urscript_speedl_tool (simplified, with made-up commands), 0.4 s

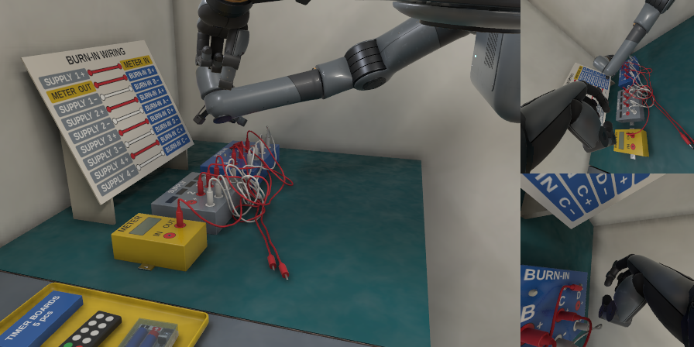R -57 303 1216, 58 71 41, -49 -11 87, 7, tips 17 30 107, 25 63 109, 6 44 75, -13 40 67. L -57 119 697, -16 99 5, 21 9 -97, 7, tips 17 -30 108, 25 -63 109, 6 -44 75, -13 -40 66. Base. Camera 424, 0 35 94, 100 0 0

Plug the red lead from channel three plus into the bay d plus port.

right: speedl(in_tool([0.033, -0.003, 0.030, -0.03, -0.02, -0.04]), a=5)
right: rq_move(235)
right: set_thumb([0.000, 0.000, 0.000])
right: set_index([0.000, 0.000, 0.000])
right: set_middle([0.000, 0.000, 0.000])
right: set_ring([0.000, 0.000, 0.000])
left: speedl(in_tool([0.000, 0.000, 0.000, 0.00, 0.00, 0.00]), a=5)
left: rq_move(235)
left: set_thumb([0.000, 0.000, 0.000])
left: set_index([0.000, 0.000, 0.000])
left: set_middle([0.000, 0.000, 0.000])
left: set_ring([0.000, 0.000, 0.000])
set_base([0.000, 0.000, 0.000])
